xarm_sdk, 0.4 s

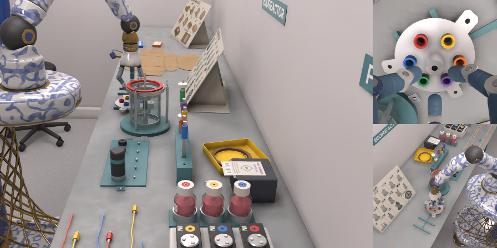R 352 323 91, 0 -1 -100, 79 61 0, 36, tips 0 -26 147, 22 13 147, -22 13 147. Base. Camera 705 -1297 668, -7 91 -41, 100 9 3
arm.set_servo_cartesian([351.9, 323.2, 91.2, -179.9, 0.3, 127.4])
arm.set_gripper_position(213)
arm.move_thumb(0.0, -25.7, 146.7)
arm.move_index(22.5, 12.9, 146.7)
arm.move_middle(-22.3, 12.9, 146.7)
base.move(0.0, 0.0, 0.0)

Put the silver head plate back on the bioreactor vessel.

arm.set_servo_cartesian([351.9, 323.4, 87.9, -180.0, 0.3, 127.3])
arm.set_gripper_position(216)
arm.move_thumb(0.0, -25.5, 146.4)
arm.move_index(22.8, 13.1, 146.9)
arm.move_middle(-22.6, 13.1, 146.8)
base.move(0.2, 0.0, 0.0)
